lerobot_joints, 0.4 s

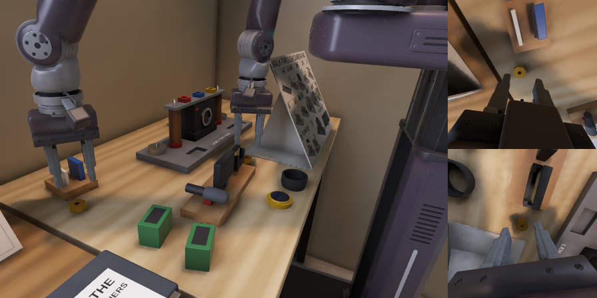R joints -53 37 57 76 -1 11 121, 264 83 73, 0 0 -100, 92 40 0, 42. L joints 27 67 18 63 0 32 -64, 488 408 73, 0 -1 -100, -60 -80 1, 42. Torso joints 825. Base. Camera 86 725 331, 32 -86 -40, -93 -37 5
{"right_j1.pos": -53.3, "right_j2.pos": 36.6, "right_j3.pos": 56.6, "right_j4.pos": 75.7, "right_j5.pos": -1.2, "right_j6.pos": 11.0, "right_j7.pos": 120.9, "right_grip.pos": 44, "left_j1.pos": 27.1, "left_j2.pos": 67.4, "left_j3.pos": 18.4, "left_j4.pos": 62.6, "left_j5.pos": 0.4, "left_j6.pos": 31.6, "left_j7.pos": -64.3, "left_grip.pos": 45, "t1.pos": 825.5, "forward.pos": 0.0, "left.pos": 0.0, "turn_left.pos": 0.0}

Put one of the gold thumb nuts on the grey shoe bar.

{"right_j1.pos": -53.2, "right_j2.pos": 38.5, "right_j3.pos": 56.9, "right_j4.pos": 74.4, "right_j5.pos": -1.0, "right_j6.pos": 9.8, "right_j7.pos": 120.6, "right_grip.pos": 44, "left_j1.pos": 27.7, "left_j2.pos": 69.5, "left_j3.pos": 17.8, "left_j4.pos": 60.6, "left_j5.pos": 0.4, "left_j6.pos": 31.8, "left_j7.pos": -64.2, "left_grip.pos": 45, "t1.pos": 825.5, "forward.pos": 0.1, "left.pos": -0.1, "turn_left.pos": 0.0}
